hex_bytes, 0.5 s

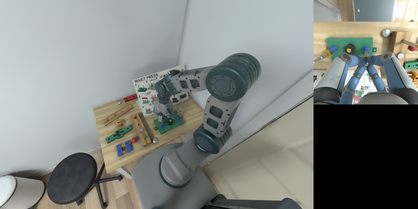R 38 638 402, 0 100 -1, -95 0 31, 11, tips 0 -14 156, 16 0 156, 0 16 156, -14 0 156. Base. Head -28 52. Camera 793, 0 79 62, 100 0 0

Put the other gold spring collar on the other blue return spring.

7FF80185C800800800FFF800800800800800800800800800800800800800800800800800
